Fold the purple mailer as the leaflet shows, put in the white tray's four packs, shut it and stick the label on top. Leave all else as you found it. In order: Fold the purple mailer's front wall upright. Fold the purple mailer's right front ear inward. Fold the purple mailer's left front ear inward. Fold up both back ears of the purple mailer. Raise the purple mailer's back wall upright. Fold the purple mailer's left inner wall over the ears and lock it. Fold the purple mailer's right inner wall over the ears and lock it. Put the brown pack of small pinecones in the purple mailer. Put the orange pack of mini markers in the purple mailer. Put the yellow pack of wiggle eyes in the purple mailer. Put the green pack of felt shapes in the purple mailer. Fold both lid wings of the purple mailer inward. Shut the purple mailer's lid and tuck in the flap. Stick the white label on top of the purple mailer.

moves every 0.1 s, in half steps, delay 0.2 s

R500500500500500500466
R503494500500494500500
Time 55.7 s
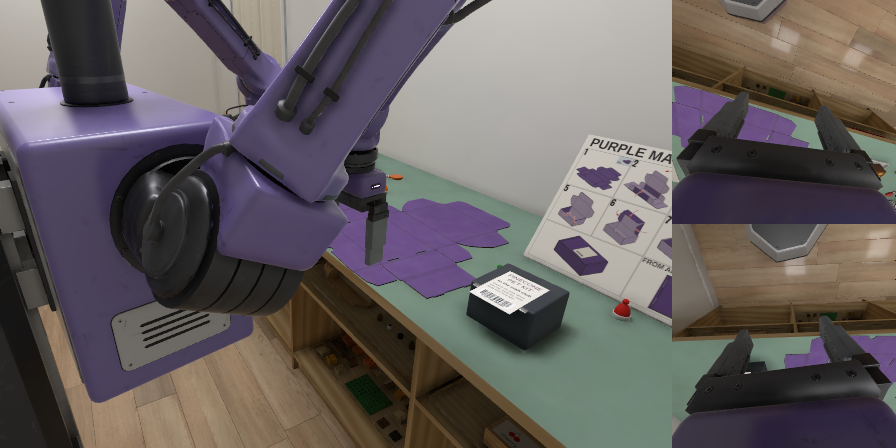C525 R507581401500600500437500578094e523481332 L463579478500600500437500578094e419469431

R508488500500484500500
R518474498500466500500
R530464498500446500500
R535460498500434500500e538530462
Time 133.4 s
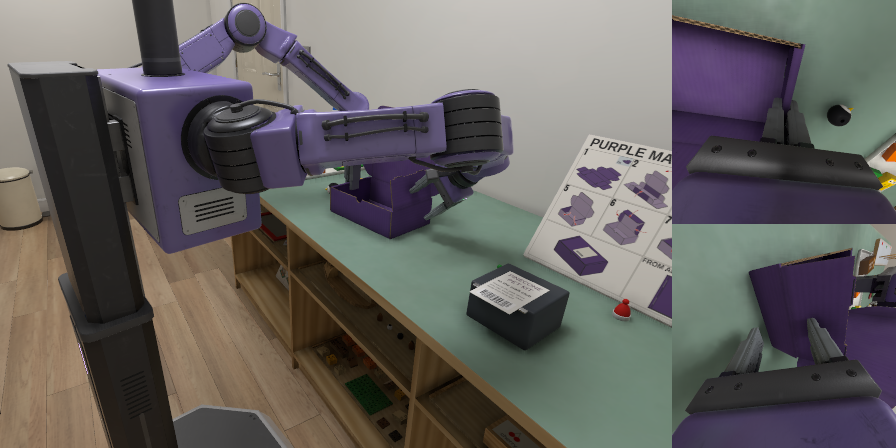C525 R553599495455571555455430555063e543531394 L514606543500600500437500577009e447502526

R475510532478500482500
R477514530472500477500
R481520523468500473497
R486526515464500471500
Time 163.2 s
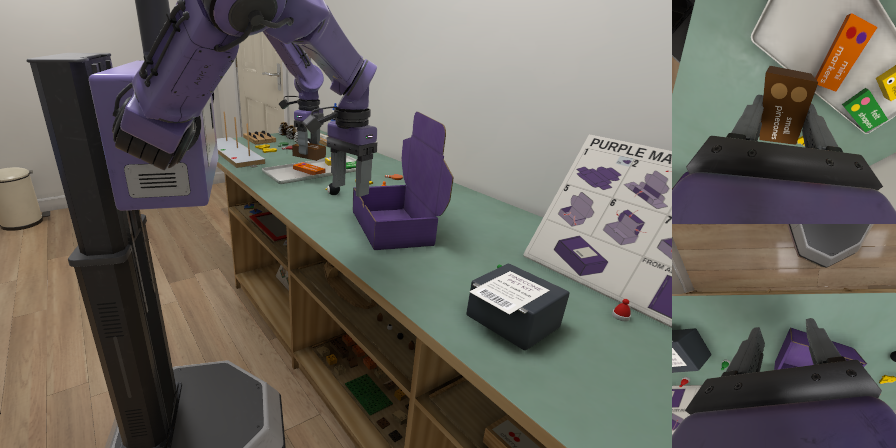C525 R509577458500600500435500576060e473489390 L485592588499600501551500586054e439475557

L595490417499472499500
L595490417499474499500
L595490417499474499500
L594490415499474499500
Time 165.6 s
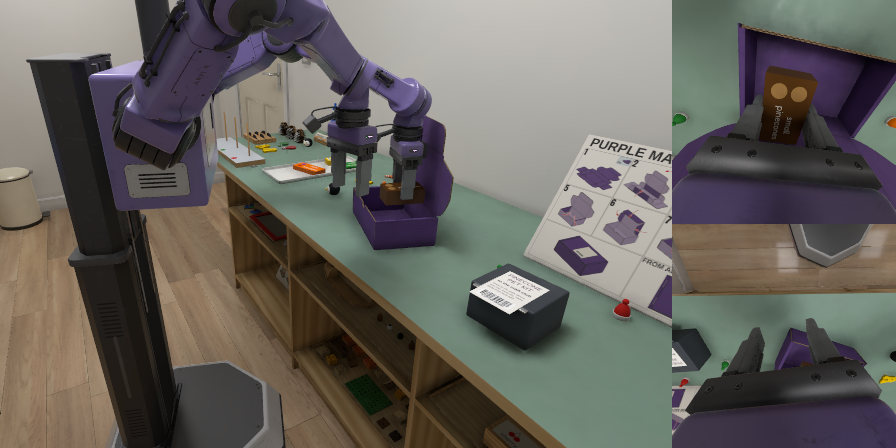C525 R509577458500600500435500576060e473489390 L542592494500600500482500598054e472507529

L499576499e523546516
L499600499e527560515
L500594500e521556506
L499574499
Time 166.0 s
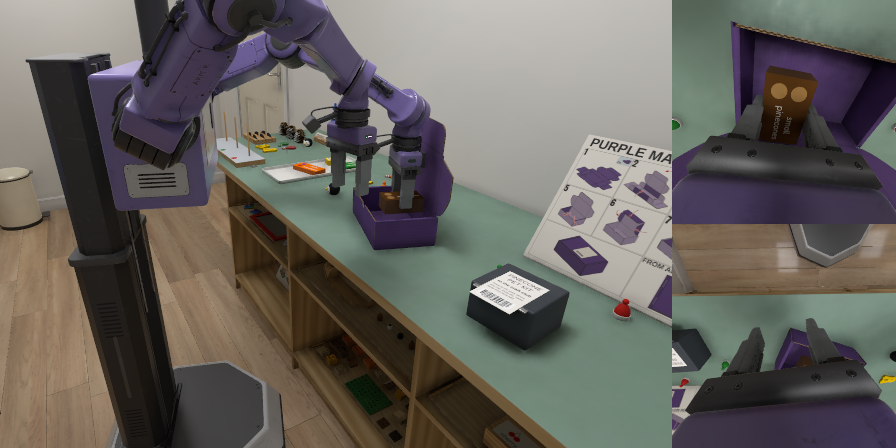C525 R509577458500600500435500576060e473489390 L542602494500600500482500598054e475514531

L499552499
L499532499
L500520500
L500510500
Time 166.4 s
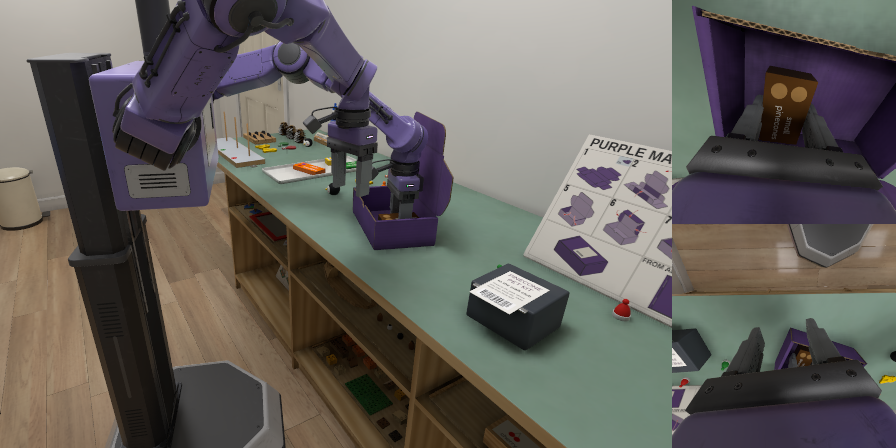C525 R509577458500600500435500576060e473489390 L542613494500600500482500598054e477520531

L500504500500500500515
hold
hold
hold
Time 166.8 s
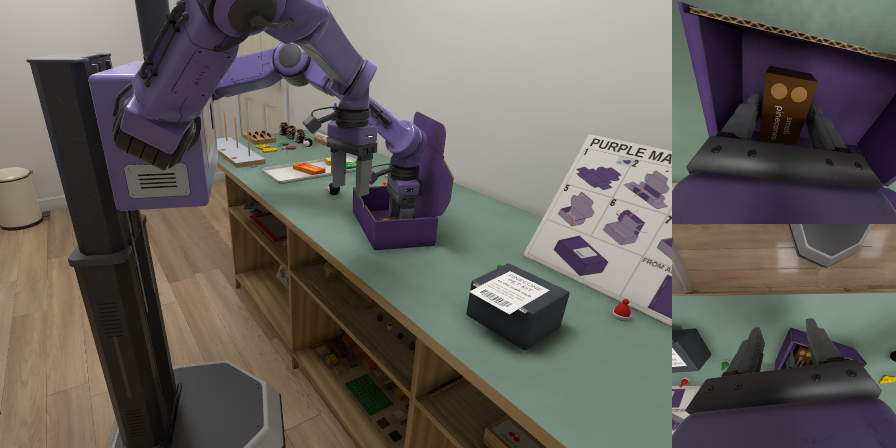C525 R509577458500600500435500576060e473490390 L542614494500600500482500598069e477521531

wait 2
L500480500
L500458500
L500420500
L499394504500502500500
L492382523500504500500
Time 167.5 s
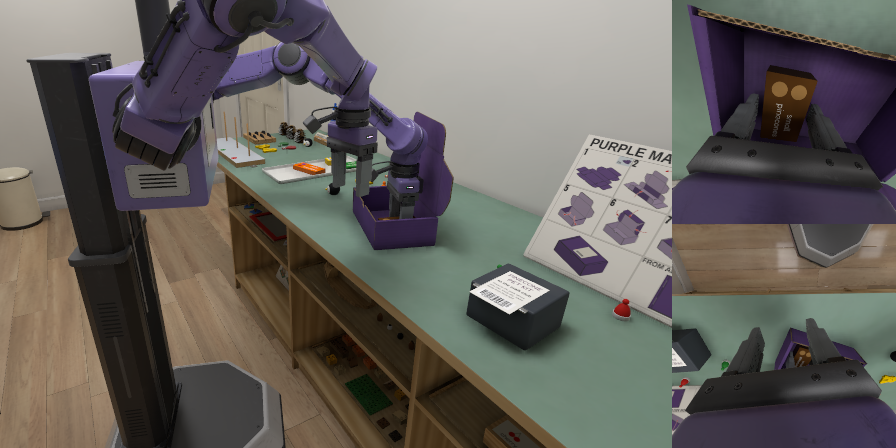C525 R509577458500600500435500576060e473490390 L542610494500600500482500598069e476517531

L484392549500508500500e473426552
L474428583500512500500
L468462610500516500500
L461488626500518503500
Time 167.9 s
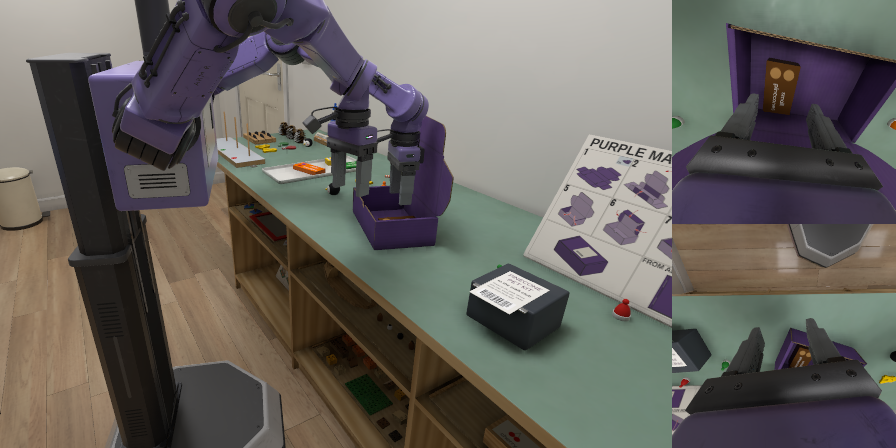C525 R509577458500600500435500576060e473489390 L540591499501600500485500599069e471504539

L460498630500520503500
L460500630500520503500
L460500630500520500500e458478597
L460502630500518500500e455486598
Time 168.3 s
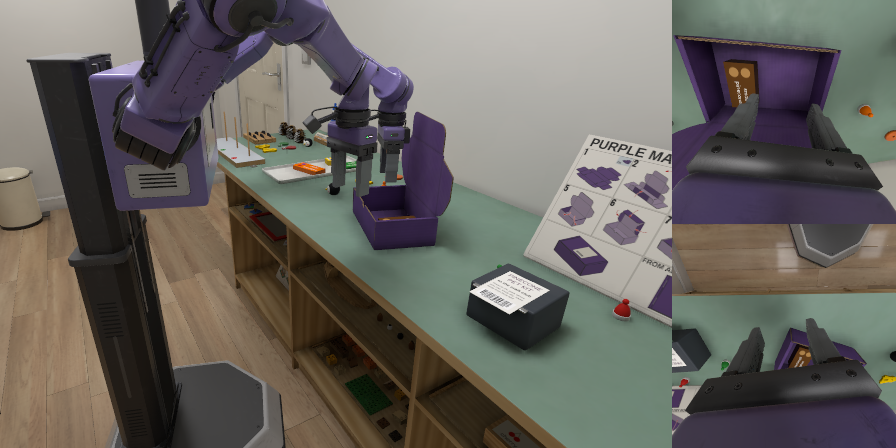C525 R509577458500600500435500576060e473490390 L534588520500600500497500600069e464496555

L457502630501518501500e452492595
L456504629501520501500
L451506627501522501500
L444510623501524501500
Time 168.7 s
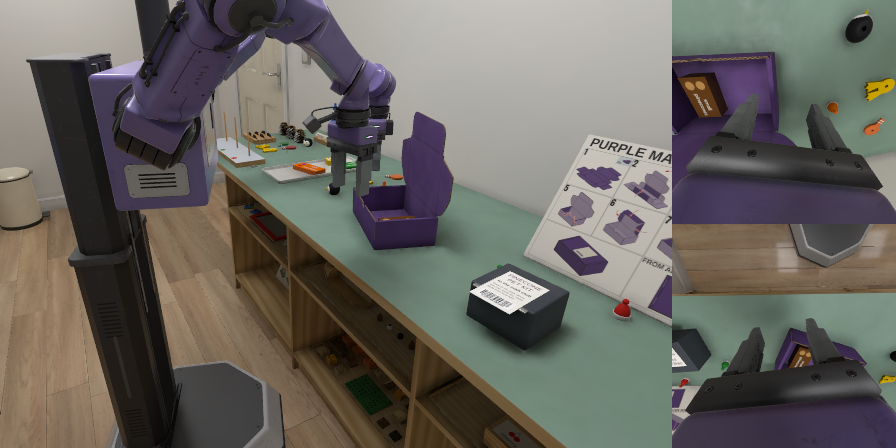C525 R509577458500600500435500576060e473489390 L526588543500600500508500600069e456494572

L437514619501526501500e430510586
L430518615501528501500e423518584
L428520614501528501500e418524582
L427520613500528500500
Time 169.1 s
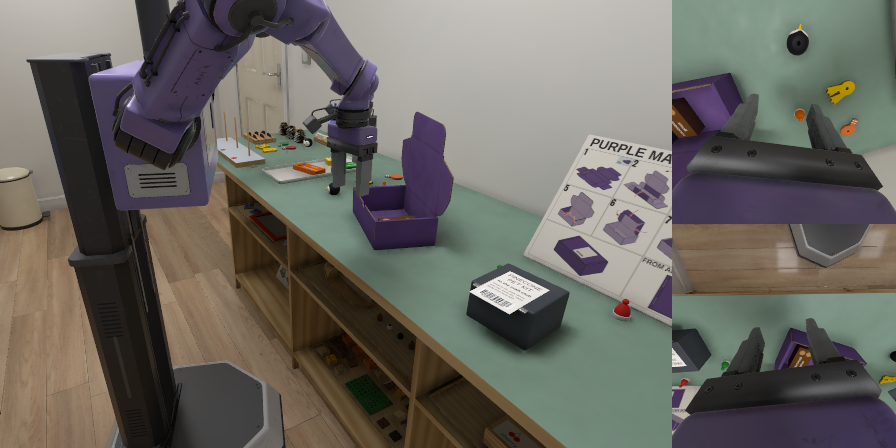C525 R509577458500600500435500576060e473489390 L516590565500600500523500597069e443495588

L427518613500530500500
L425520611501530501500
L425520611501530501500e408546559
L426520614501528501500e405554554
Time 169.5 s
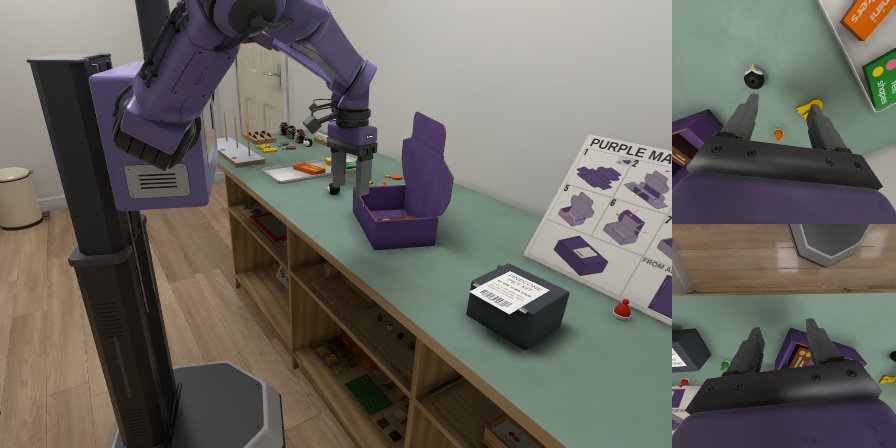C525 R509577458500600500435500576060e473490390 L503593585501600499540500591069e427501601

L427520613501528501500e405560545
L430522607501528501500e426528521
L432522601501528501500e467462483
L443516587503522503500e499426463
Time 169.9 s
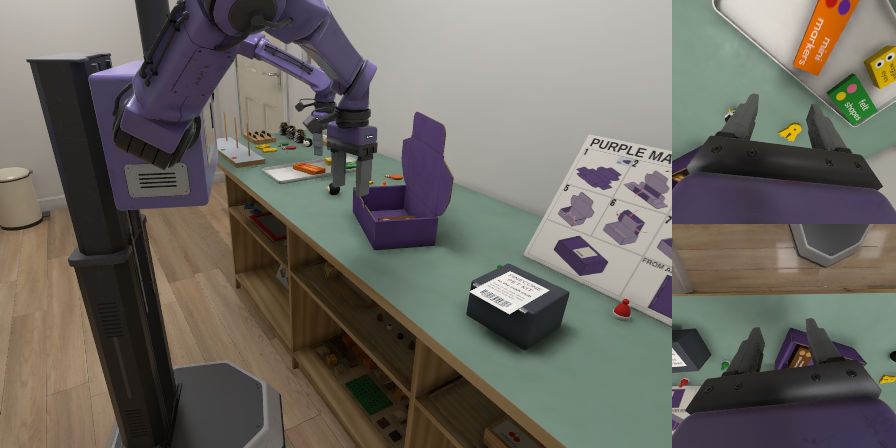C525 R509577458500600500435500576060e473490390 L490596604501600499556500583069e411510609

L455506571504516501500e512432461
L474502545e508462477
Le504484490
hold
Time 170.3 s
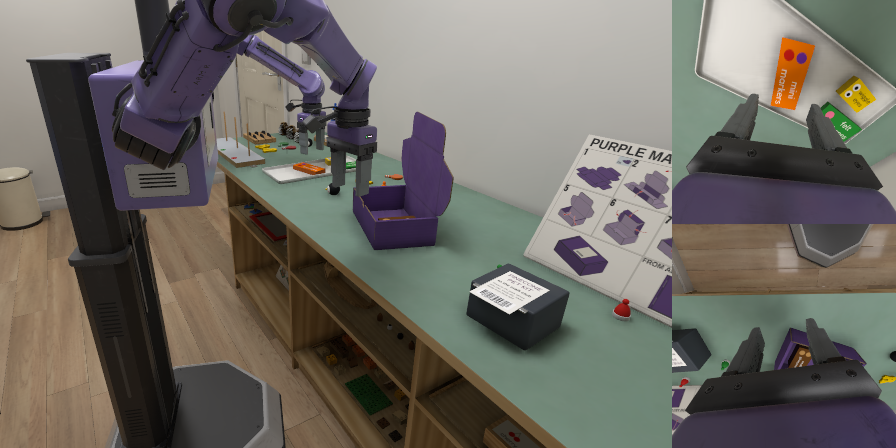C525 R509577458500600500435500576060e473490390 L481599618500600500567500575069e411500603

L499500501
hold
hold
hold
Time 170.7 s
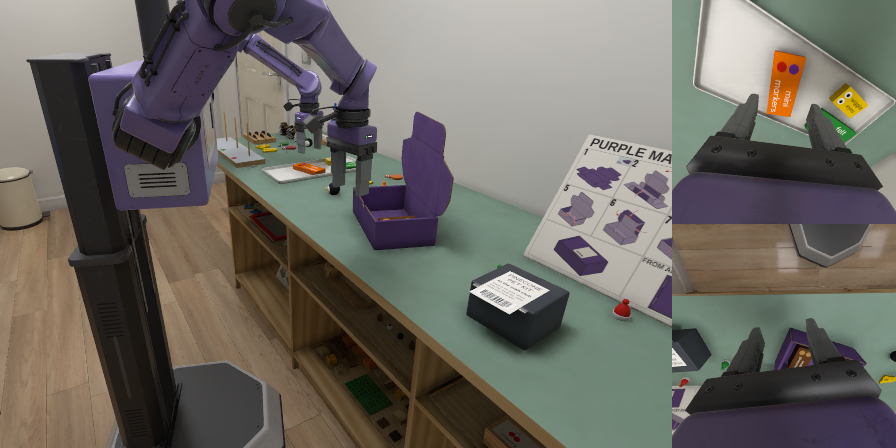C525 R509577458500600500435500576060e473489390 L480599620500600500567500574069e411499603

L497544500e530500498
L496582502e555506497
L494594503e559516501
L500574503e541522506
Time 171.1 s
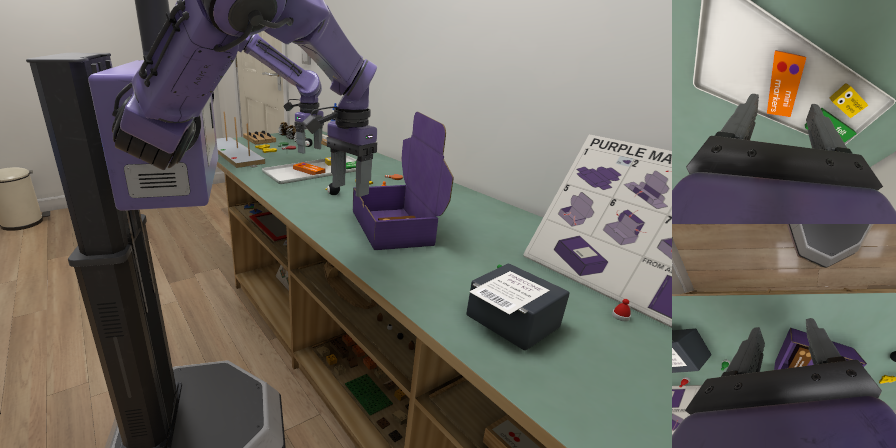C525 R509577458500600500435500576060e473489390 L479603620500600500567500574069e415500603

L499548501
L500532500
hold
L500508500
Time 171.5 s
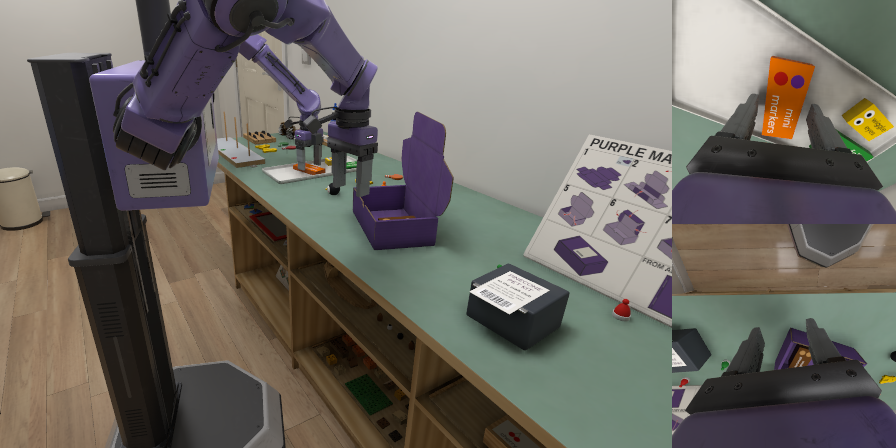C525 R509577458500600500435500576060e473489390 L479616621500600500567500574069e421503604

hold
hold
hold
L499498499500502500497
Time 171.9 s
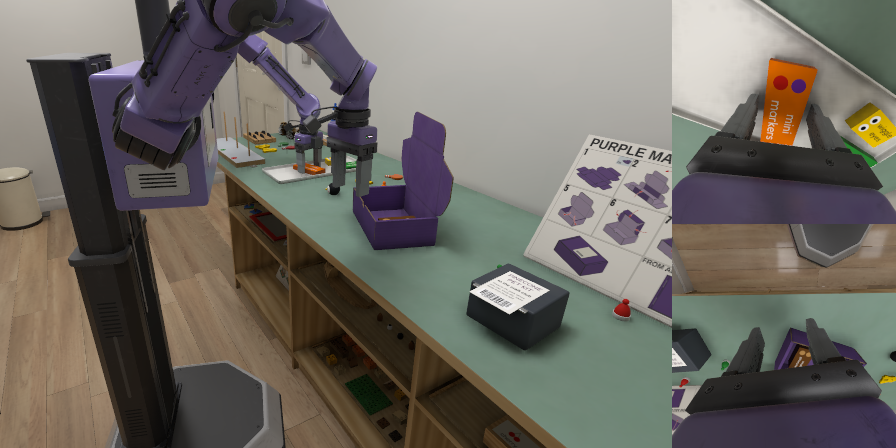C525 R509577458500600500435500576060e473489390 L479618621500600500567500574069e421504604

hold
L501500499500500500497
hold
L500500500500500500497
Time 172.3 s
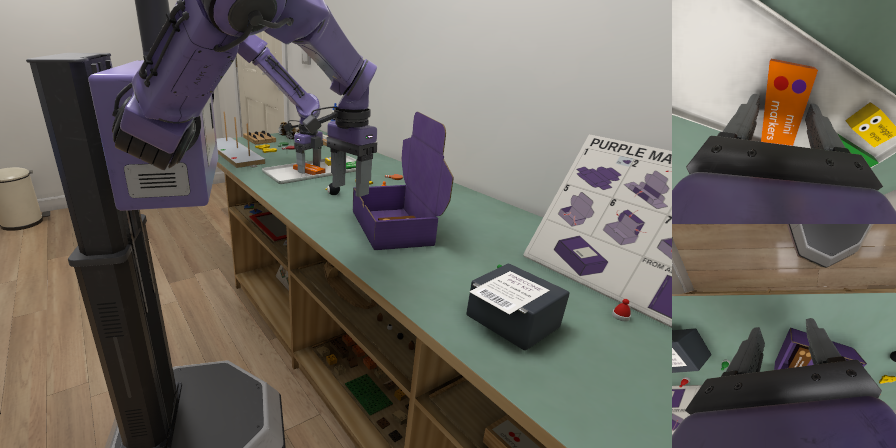C525 R509577458500600500435500576060e473489390 L479617621500600500568500574063e421504604

hold
L500498500500500500497
hold
L500500500500500500497
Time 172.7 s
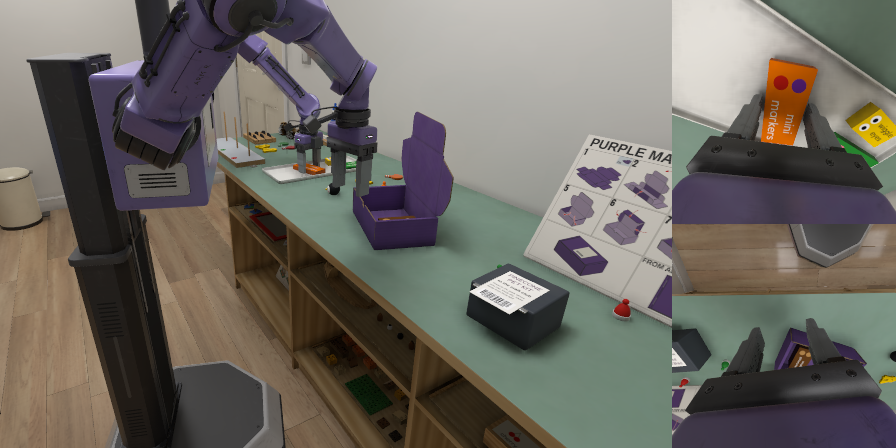C525 R509577458500600500435500576060e473489390 L479618621500600500567500574057e421504604

hold
L500500500500500500497
hold
L500498500500500500497
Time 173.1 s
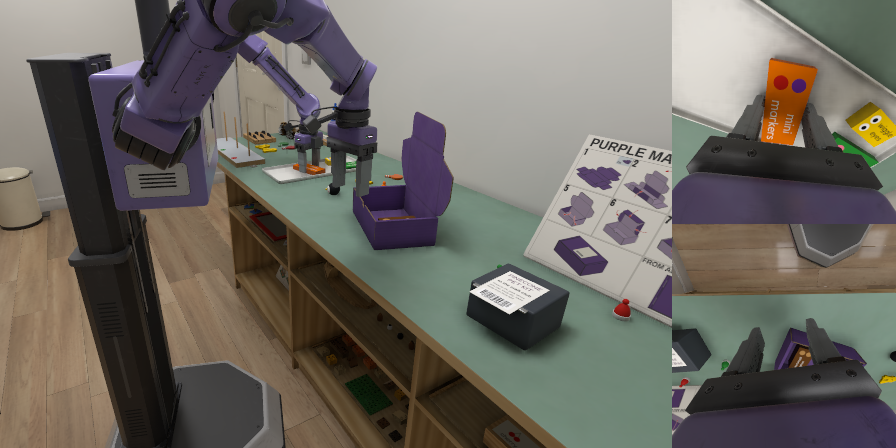C525 R509577458500600500435500576060e473489390 L479618621500600500567500574051e421504604

hold
hold
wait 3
L500482500
L501460499
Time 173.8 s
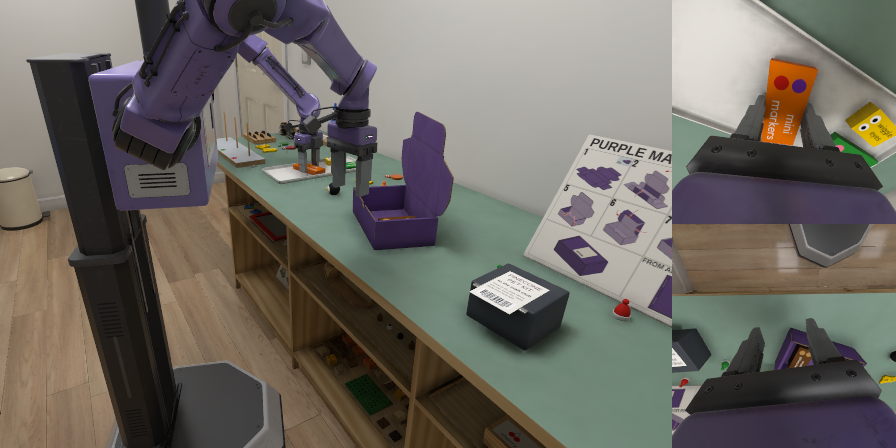C525 R509577458500600500435500576060e473489390 L479617621500600500567500574049e421504604

L504426493500498500500
L509404484500496500500
L528408455500488500500e507434449
L546430428500482500500e535440442
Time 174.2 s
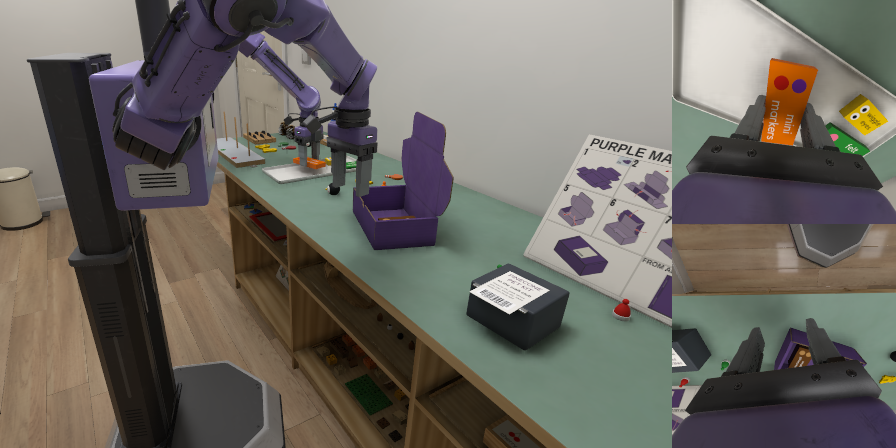C525 R509577458500600500435500576060e473489390 L480607620500600500567500575049e418498601

L562458405499476501500
L569476395499474501500
L572486392499472501500
L570488390500472500500
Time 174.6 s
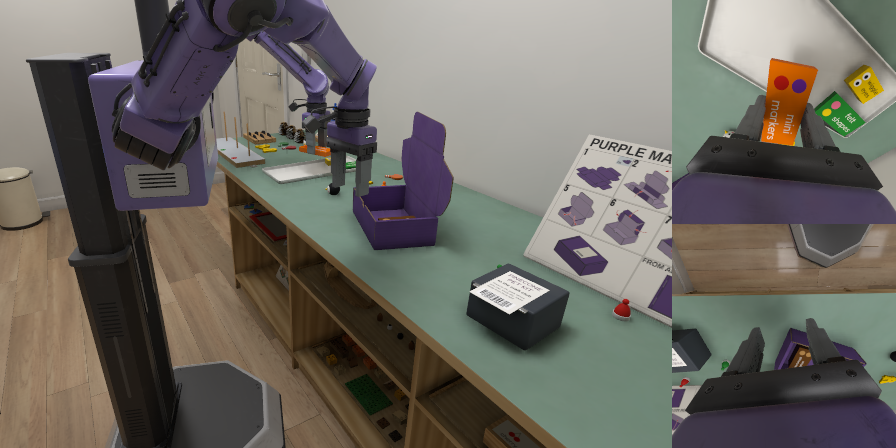C525 R509577458500600500435500576060e473489390 L489597605500600500556500583049e426488591

L570488390499472499500
L570488390499472499500
L570488390499472499500
L572488392499472499500
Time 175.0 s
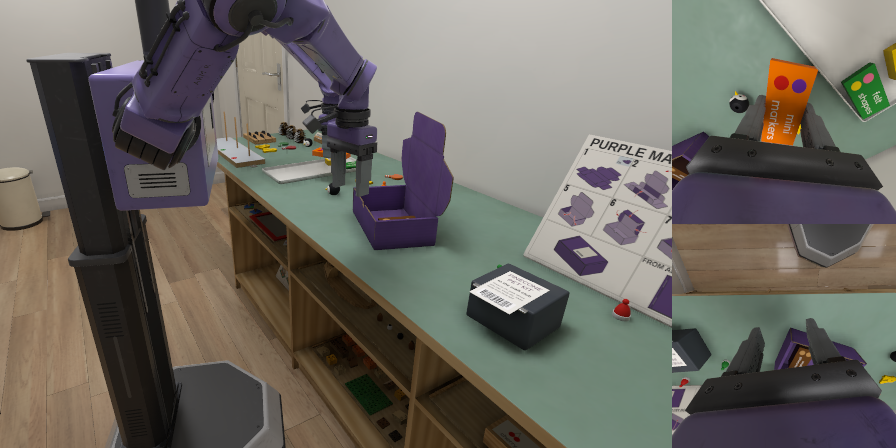C525 R509577458500600500435500576060e473489390 L502595586500600500541500591049e439485579

L572488392499472499500e556504435
L572488392500472500500e555510433
L569492389500472500500
L565494388499472499500
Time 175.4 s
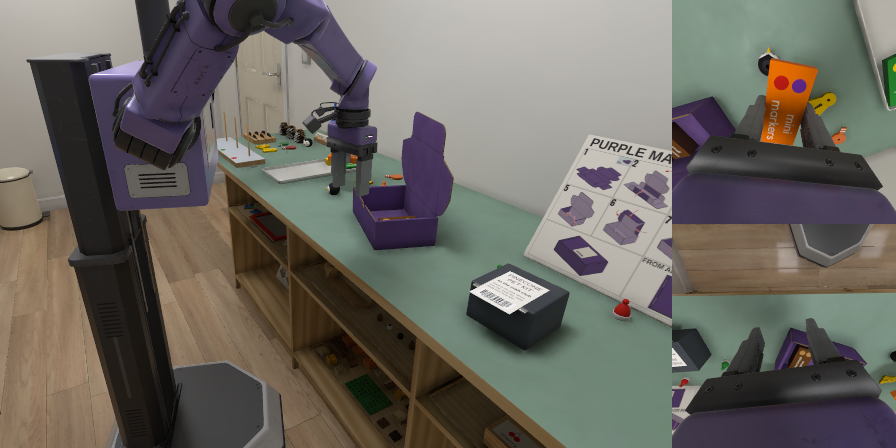C525 R509577458500600500435500576060e473489390 L515593567500600500525500597049e450485566

L557500384499472499500
L553504382499472499500
L549508381499472499500
L547508380499472499500e536532430
